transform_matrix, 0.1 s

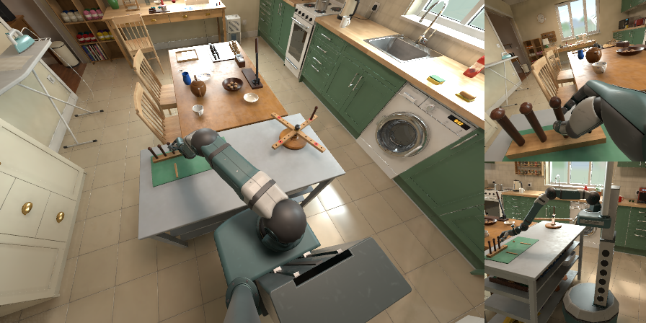R 762 321 94, 33 72 -61, 91 -42 0, 8, tips 15 29 124, 15 62 126, 6 44 74. Base. Head -22 57. Camera 5 147 907, 50 -21 -84, -38 -93 0
matrix: 0.254 0.908 0.332 0.762 0.550 -0.418 0.723 0.321 0.796 -0.001 -0.606 0.094; gripper: 0.008; thumb: 0.015 0.029 0.124; index: 0.015 0.062 0.126; middle: 0.006 0.044 0.074
base: 0.000 0.000 0.000
head: -0.389 0.995

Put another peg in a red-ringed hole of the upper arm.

matrix: 0.256 0.907 0.334 0.762 0.550 -0.421 0.721 0.321 0.795 -0.001 -0.607 0.094; gripper: 0.002; thumb: 0.015 0.033 0.124; index: 0.016 0.056 0.126
head: -0.387 0.995
